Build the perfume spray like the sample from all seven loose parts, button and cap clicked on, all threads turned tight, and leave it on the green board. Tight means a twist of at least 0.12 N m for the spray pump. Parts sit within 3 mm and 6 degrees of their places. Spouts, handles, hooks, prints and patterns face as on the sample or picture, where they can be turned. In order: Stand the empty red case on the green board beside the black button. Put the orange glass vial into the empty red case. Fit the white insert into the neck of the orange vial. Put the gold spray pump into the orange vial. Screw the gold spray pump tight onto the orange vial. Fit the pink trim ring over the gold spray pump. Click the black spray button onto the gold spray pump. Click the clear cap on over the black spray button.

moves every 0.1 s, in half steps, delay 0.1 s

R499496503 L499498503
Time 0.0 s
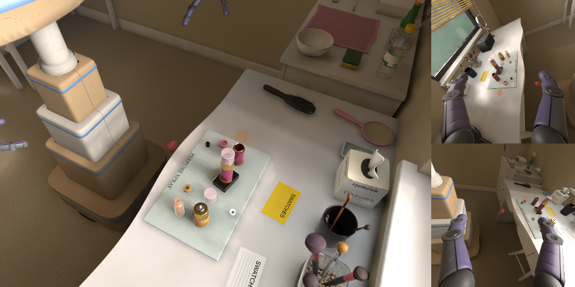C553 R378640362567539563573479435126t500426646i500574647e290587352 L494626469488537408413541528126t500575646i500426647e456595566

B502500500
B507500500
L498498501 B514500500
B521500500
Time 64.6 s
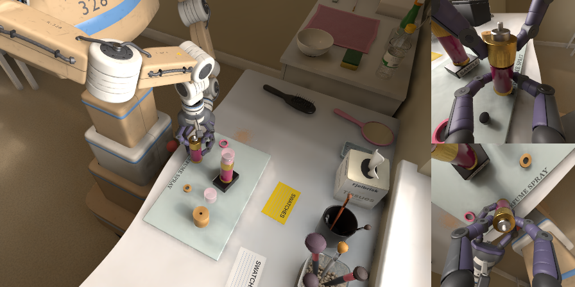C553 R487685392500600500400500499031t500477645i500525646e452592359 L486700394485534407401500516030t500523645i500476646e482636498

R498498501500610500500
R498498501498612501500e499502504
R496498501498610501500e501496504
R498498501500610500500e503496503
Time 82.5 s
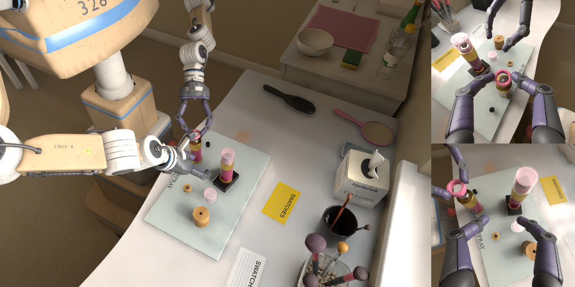C553 R490677365546579541566500425050t500466646i500533647e409602320 L487675393502560420400500497028t500522646i500478646e487633507

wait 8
L499504503498500501500e506496498
L498510501
L498514501
L496516501
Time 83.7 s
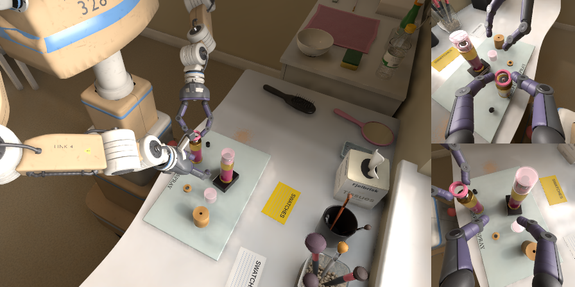C553 R490677365546579541566500425050t500466646i500533647e409602320 L486677393502560420400500497028t500522646i500478646e487633507

L499516503
L499510503t500497499i500505499
Lt500499500i500502500
L499498503t500501500i500499500
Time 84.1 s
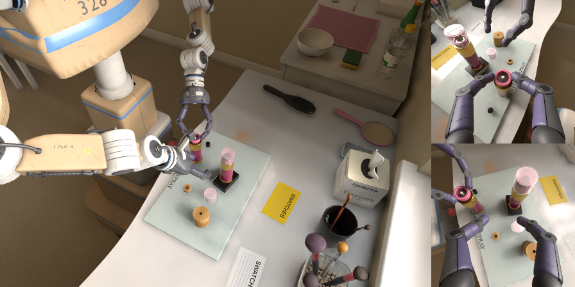C553 R490677365546579541566500425050t500466646i500533647e409602320 L486680393502560420400500497028t500522646i500477646e486634507

Lt500503500i500497500
Lt500504500i500496500
hold
Lt500503500i500498500
hold
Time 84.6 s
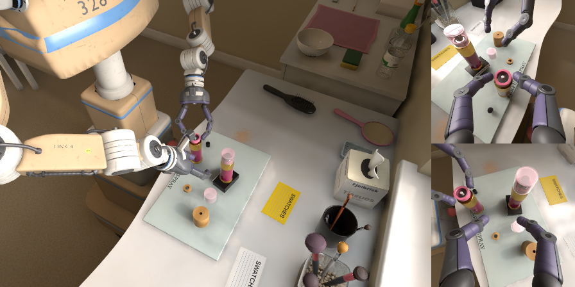C553 R490677365546579541566500425050t500466646i500533647e409602320 L486679393502560420400500497038t500528646i500473647e486634507

hold
L499496503
L499494503
L499490504
L499488504t500493500i500506500
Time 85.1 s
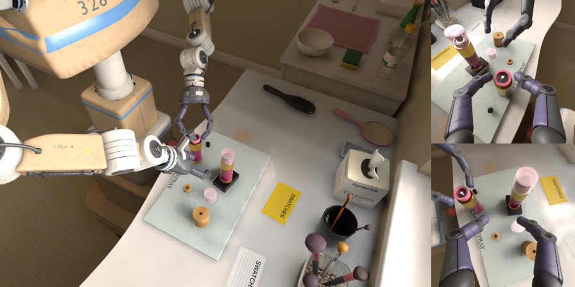C553 R490677365546579541566500425050t500466646i500533647e409602320 L486679393502560420400500497038t500528646i500473647e486634508

L500486506t500487500i500512500
L499484504t500493500i500506500
L499486504t500495498i500507498
Lt500497500i500504500
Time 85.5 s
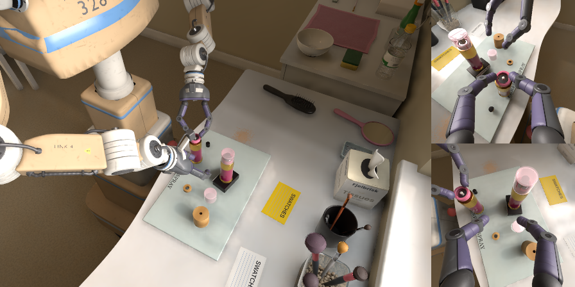C553 R490677365546579541566500425050t500466646i500533647e409602320 L487676394502560420400500497020t500518646i500482646e487633508

Lt500496499i500504499
Lt500493499i500508498
L498500501t500499500i500501500
Lt500498500i500503500
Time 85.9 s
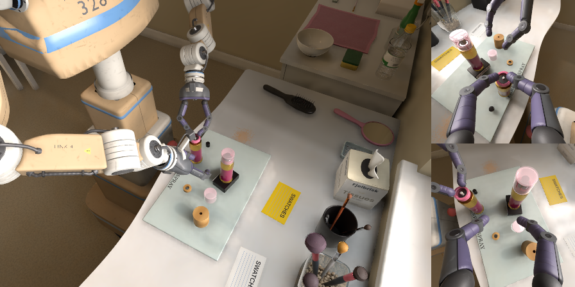C553 R490677365546579541566500425050t500466646i500533647e409602320 L487676394502560420400500497008t500513645i500488645e487633508

Lt500502501i500498502
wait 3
L499500503
L499502503
L499504503
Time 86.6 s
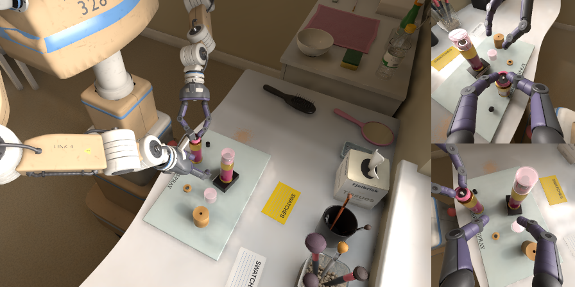C553 R490677365546579541566500425050t500466646i500533647e409602320 L486677394502560420400500497012t500514646i500486647e487633508

L499506503
L499508503
L499510503
L499512504t500501500
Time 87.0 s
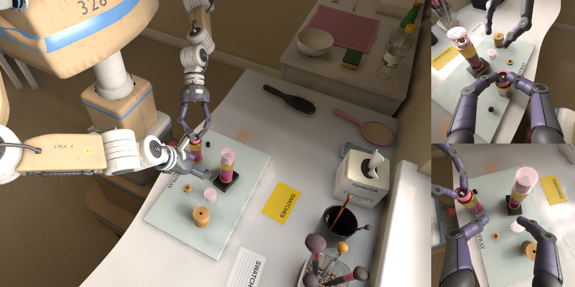C553 R490677365546579541566500425050t500466646i500533647e409602320 L486678394502559419400500497012t500514646i500486647e486634508

L499516504
L499516504
L499516504i500499500
L497516505
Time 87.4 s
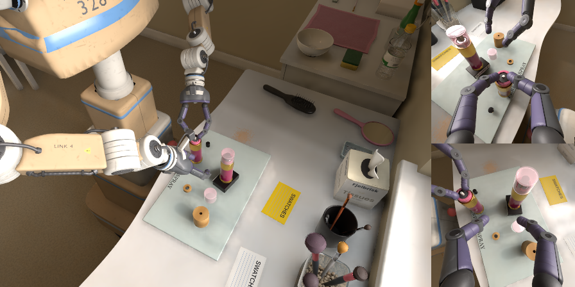C553 R490677365546579541566500425050t500466646i500533647e409602320 L487679394502558419400500497012t500515646i500487646e486634508

hold
hold
L498516507t500496499i500504499
Lt500493497i500509497
Lt500492497i500511496
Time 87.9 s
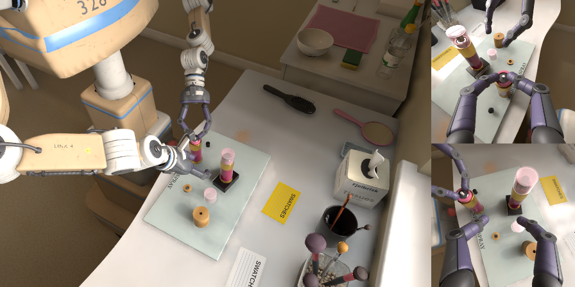C553 R490677365546579541566500425050t500466646i500533647e409602320 L487679394502558419400500498010t500514645i500488645e485634508

hold
hold
L499504504t500494498i500506499
L499494503t500498499i500501500
L501480502t500503500i500493502
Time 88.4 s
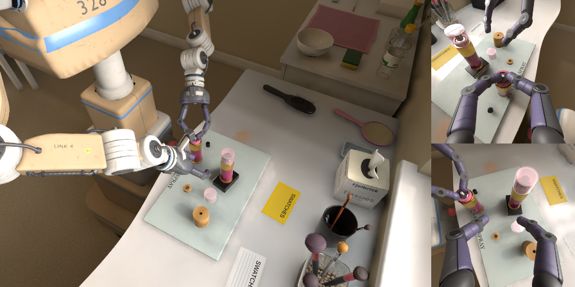C553 R490677365546579541566500425050t500466646i500533647e409602320 L486679394502559419400500498007t500514645i500491644e485634508

L504468507503498501500t500507501i500489503
L518470530509494501500t500508501i500489502e523486513
L531486551517490501500t500505501e526482523
L538526559521486501500i500497500e518488522
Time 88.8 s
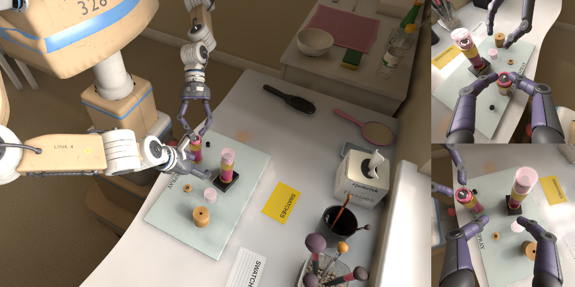C553 R490677365546579541566500425050t500466646i500533647e409602320 L489675397504563422400499495022t500520646i500481646e489632511

L534568552524484503500e501500508
L523592537524484503500e488508489
L511590520521486501500e483512474
L503572508515488501500e484510471
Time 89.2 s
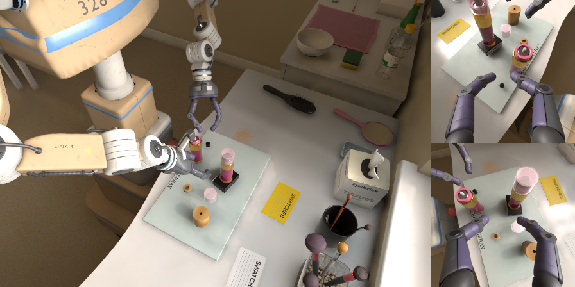C553 R490677365546579541566500425050t500466646i500533647e409602320 L495689407510575434401499484025t500521646i500479646e487633510

L499546504509492501500
L499518503
L499504503502500499500
hold
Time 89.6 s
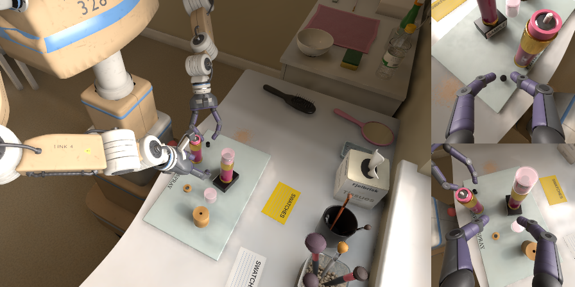C553 R490677365546579541566500425050t500466646i500533647e409602320 L496698407512579439402500479025t500521646i500479646e486634508

hold
hold
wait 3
L498506501
L498516501
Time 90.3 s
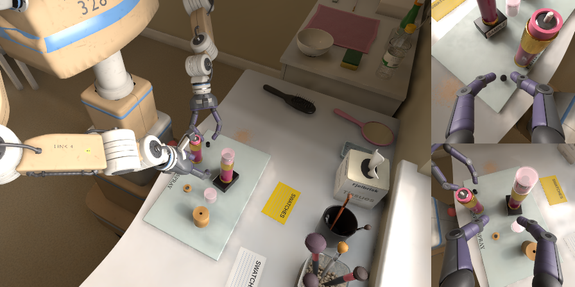C553 R490677365546579541566500425050t500466646i500533647e409602320 L496699407513579440402500480025t500521646i500479646e486634508

L498522501
L501520502t500496500i500504500
L499518503t500496499i500505499
L499514503t500497500i500503500
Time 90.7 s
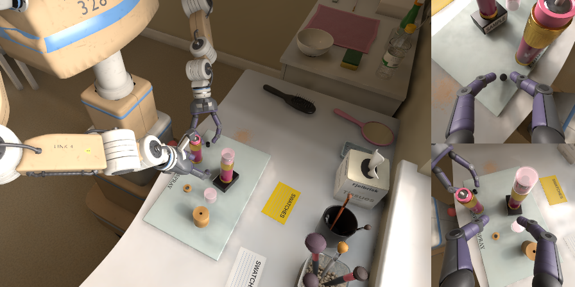C553 R490677365546579541566500425050t500466646i500533647e409602320 L496703407512579440402500480020t500519646i500482646e485634506

L499508503t500497499i500504499
Lt500501500i500499500
Lt500500501i500500501
Lt500496501i500503501
hold
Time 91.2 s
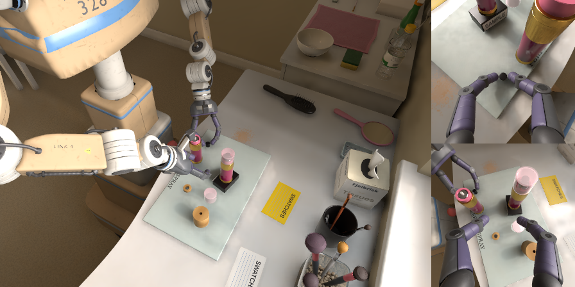C553 R490677365546579541566500425050t500466646i500533647e409602320 L496705407513579440402500480018t500518646i500483646e484635506

Lt500494500i500505500
Lt500498499i500501499
Lt500496498i500506497
Lt500493496i500511495
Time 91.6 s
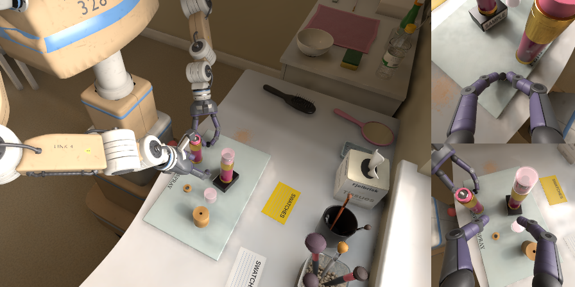C553 R490677365546579541566500425050t500466646i500533647e409602320 L496705407513579440402500480012t500514647i500485647e484635506

L499496503t500493497
L498484501
L498466501
L501440502
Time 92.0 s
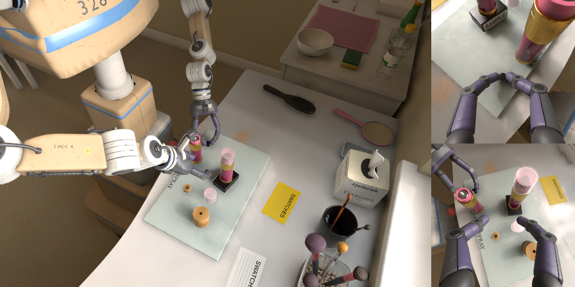C553 R490677365546579541566500425050t500466646i500533647e409602320 L496703407513579440402500480010t500513646i500486646e485634507

L501422502500502500500e522490510
L500426500500514500500e532484502
L499440498500526500500e537478492
L496450495500536500500e541474482
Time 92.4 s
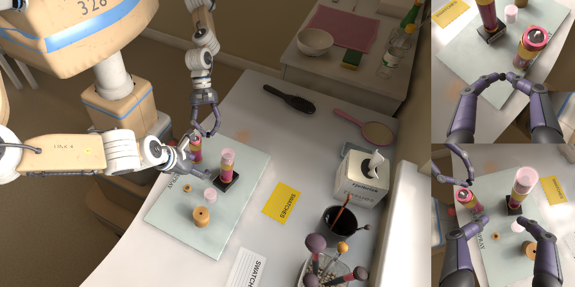C553 R490677365546579541566500425050t500466646i500533647e409602320 L496689407509579439401500485010t500513646i500486646e490632508

L496454493501538502500
L494458489501540502500
L491460484501540502500
L487460479500540500500
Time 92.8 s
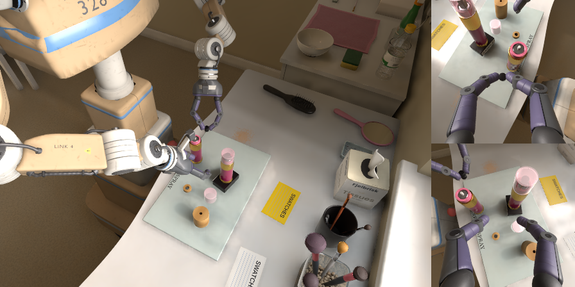C553 R490677365546579541566500425050t500466646i500533647e409602320 L495680405493579439401500512010t500513646i500486646e498626503

L486464475500540500500
L483470474501540502500
L482472470501538502500
L479478467500538500500
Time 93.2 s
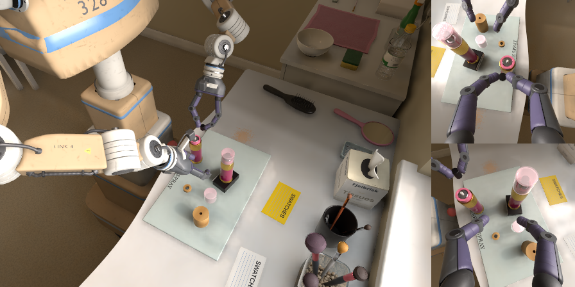C553 R490677365546579541566500425050t500466646i500533647e409602320 L491674399476579443408500539010t500513646i500486646e503619491

L479484467500538500500
L484496476500530500500
L489506487500520500500
L494506496
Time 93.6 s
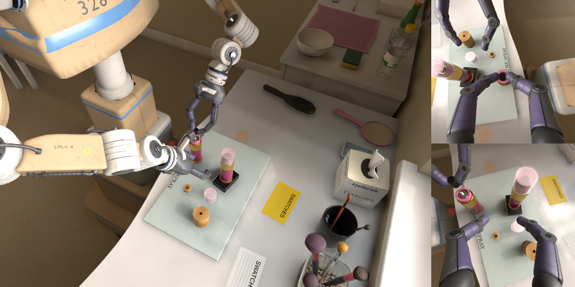C553 R490677365546579541566500425050t500466646i500533647e409602320 L488672393463579451420500559010t500513646i500486646e505613480

hold
L499498503500500500500
hold
hold
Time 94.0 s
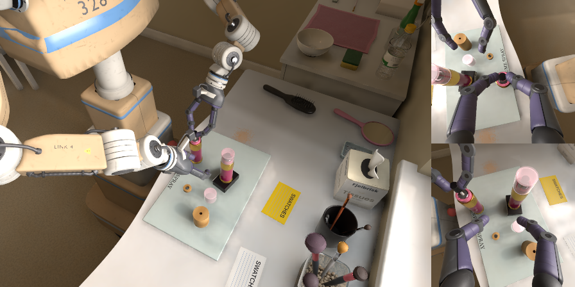C553 R490677365546579541566500425050t500466646i500533647e409602320 L487673393462579452421500562010t500513646i500486646e504613479

hold
hold
L499496504
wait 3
L499500503500496500500
L497502505500492500500
L497506505499490498500
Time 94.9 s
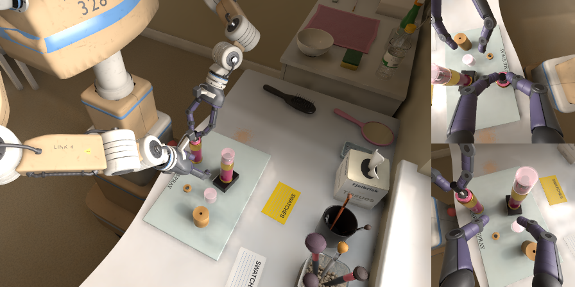C553 R490677365546579541566500425050t500466646i500533647e409602320 L487673393463579451420499560010t500513646i500486646e504614480

L497508505
L497510503498496501500
L499508503
hold
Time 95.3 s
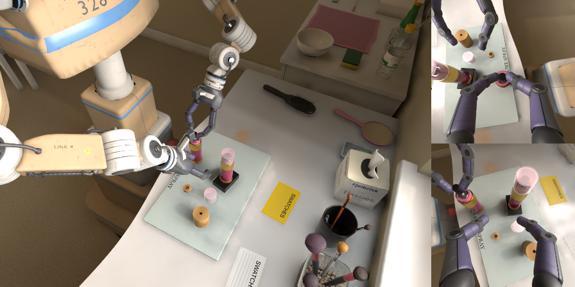C553 R490677365546579541566500425050t500466646i500533647e409602320 L487676393465579449418500557010t500513646i500486646e503616482

hold
hold
Lt500484493i500526488
Lt500470482i500543470
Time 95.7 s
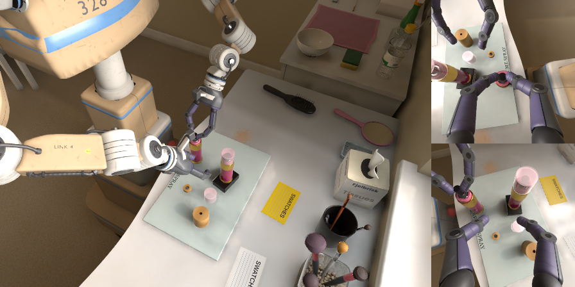C553 R490677365546579541566500425050t500466646i500533647e409602320 L487676393465579449418500557010t500512646i500486646e503616482

L497498505t500459469i500554449
Lt500459468
L499500503t500460469
L499504503t500461470
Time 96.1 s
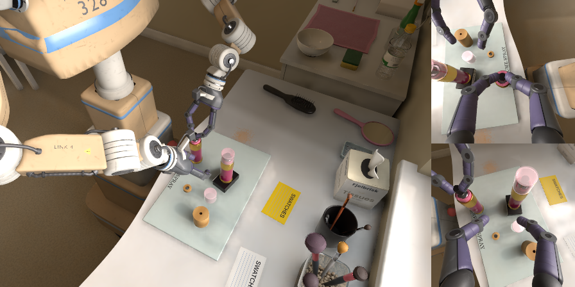C553 R490677365546579541566500425050t500466646i500533647e409602320 L487676393465579449418500557007t500510645i500487646e503616482

L499506503t500462471i500554449
L499506504
L499508504
L499510504
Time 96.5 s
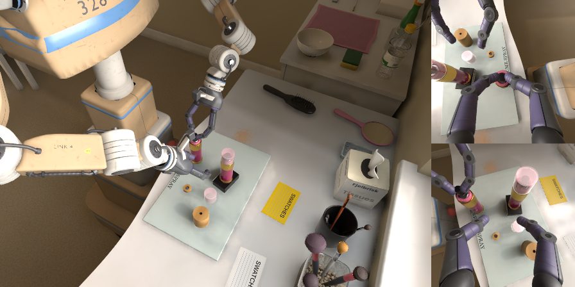C553 R490677365546579541566500425050t500466646i500533647e409602320 L487677393465578449418500557007t500510644i500487646e503616482

L499512504
L497514505
L497516505
L499516504
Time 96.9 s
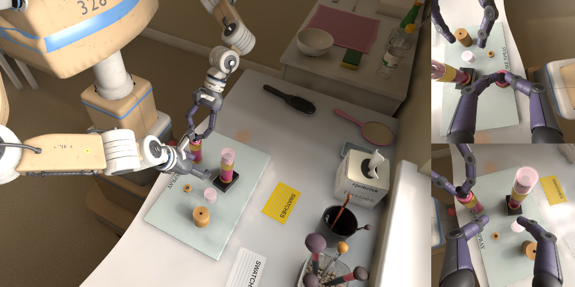C553 R490677365546579541566500425050t500466646i500533647e409602320 L487678393465578448418500557007t500510644i500487645e502617482

L499516504
hold
hold
hold
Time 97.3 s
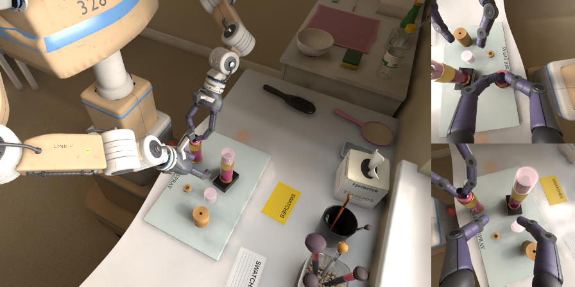C553 R490677365546579541566500425050t500466646i500533647e409602320 L487678393465578448418500557007t500510644i500487645e502617481

hold
L498510507507500489500
L496510506509500482500
L497510505508500485500
hold
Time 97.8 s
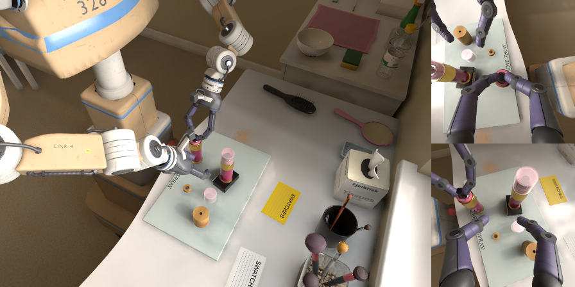C553 R490677365546579541566500425050t500466646i500533647e409602320 L487678393470582451418505557007t500510644i500487645e502617481

hold
hold
hold
R503504497 L499506504
R509516489 L499502503t500469480i500546466
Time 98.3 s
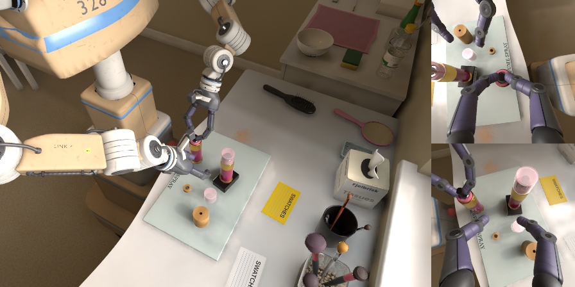C553 R491677364546579541566500425050t500466646i500533647e409602320 L487678393472583451418505557007t500510644i500487646e502616480

R518532477 L499498503t500489495i500519492
R525546468 L499496503t500501500i500499500
R529556465 L499496503t500503500i500497500
R527556468 L498496501t500504500i500496500
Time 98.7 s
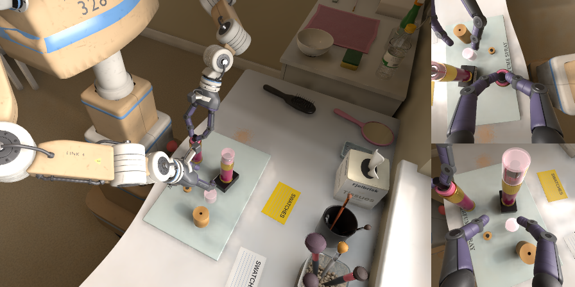C553 R495686358546579542567501425050t500466646i500533647e414605324 L487678393472583452418505557012t500513645i500484646e502616480

R517544480 Lt500507500i500495500
R506528492 L499492503t500508501
R499512498 L497480503t500505501
R498502501 L500468506t500508501i500494500
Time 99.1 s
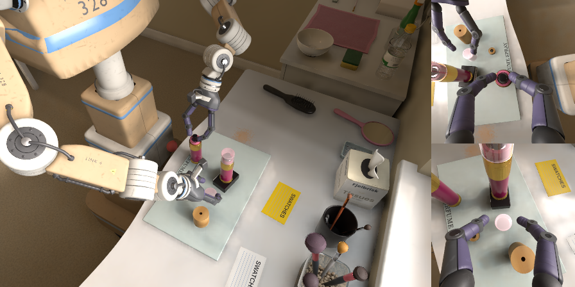C553 R498694355546579541566501425050t500466646i500533647e418608328 L487676393472583452418505557024t500520645i500480646e503616480

L509452522494500506500t500516501i500484500
L521442544487500513500
L533442569483502518500e533496586
L541444586478502522500i500495500
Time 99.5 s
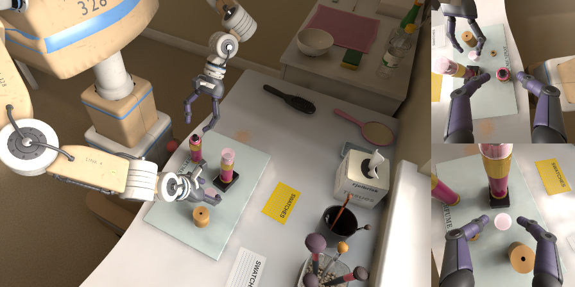C553 R498694355546579541566500425050t500466646i500533647e418608328 L490666400466577446418503556053t500535646i500466646e507615491

L543454591478502522500
L541462586479502520500e513488597
L529478562484502514500e510482570
L517490539490500509500e507486542
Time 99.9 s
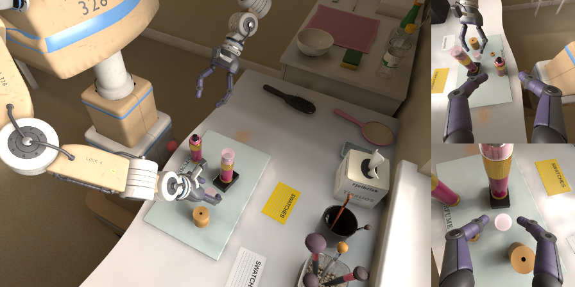C553 R498694355546579541566500425050t500466646i500533647e418608328 L498658416457564437418501557055t500536646i500464646e510613510

L506498519496500506500
hold
L499498503
hold
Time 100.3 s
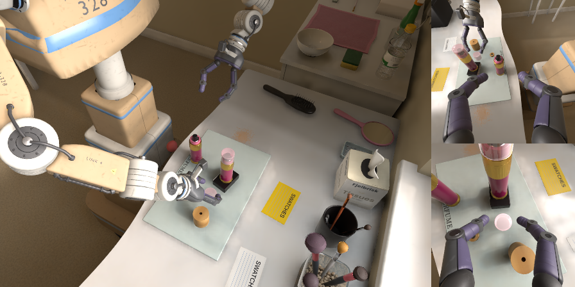C553 R498694355546579541566500425050t500466646i500533647e418608328 L499658418455562435418500557055t500536646i500464646e510613513

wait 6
L496498499
hold
hold
hold
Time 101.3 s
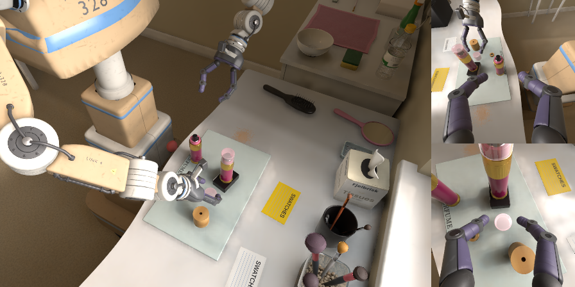C553 R498694355546579541566500425050t500466646i500533647e418608328 L499658418455562435418500557055t500536646i500464646e510613513

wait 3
R498508501
R498520501
R498526501
R499526503t500504500i500496500
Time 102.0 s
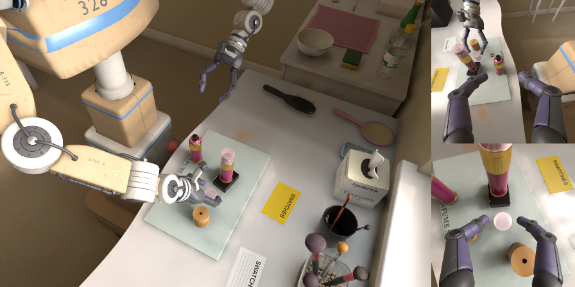C553 R498698355546579541566501425050t500466646i500533647e420610331 L499658418455562435418500557055t500536646i500464646e510613513

R498522501t500506499i500492499
R499518503t500504500i500496500
R498510501t500508498i500489497
Rt500500501i500501500
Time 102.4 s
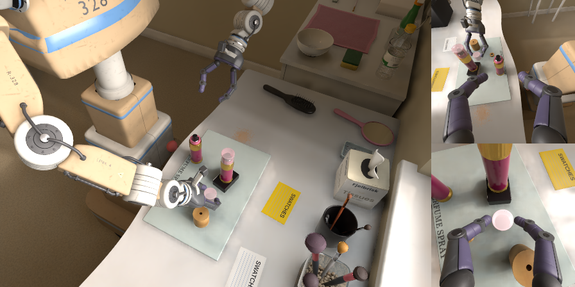C553 R498702355546579541566501425039t500472646i500527646e422612334 L499658418455562435418500557055t500536646i500464646e510613513

Rt500499500
Rt500502500i500497500
Rt500512497i500483496
Rt500520494i500472490
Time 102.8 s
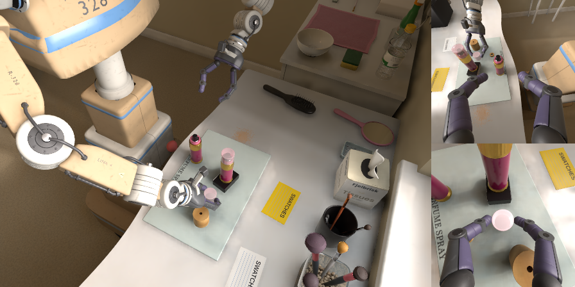C553 R498702355546579541566500425035t500474646i500525646e422612334 L499658418455562435418500557055t500536646i500464646e510613513

Rt500503500i500496500
Rt500510497i500485496
Rt500518494i500474490
R496494501t500521492i500470487
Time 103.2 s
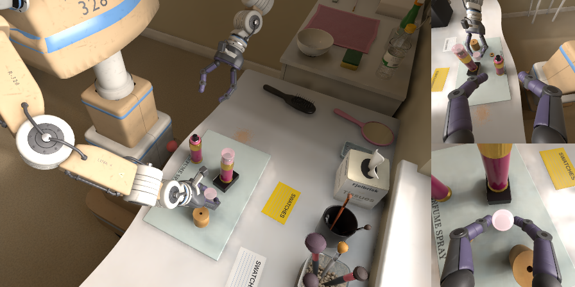C553 R498702355546579541566500425033t500475646i500524646e422612334 L499658418455562435418500557055t500536646i500464646e510613513

R496480501t500522492i500469487
R498462501t500522492
R499438503e487468466
R497418505
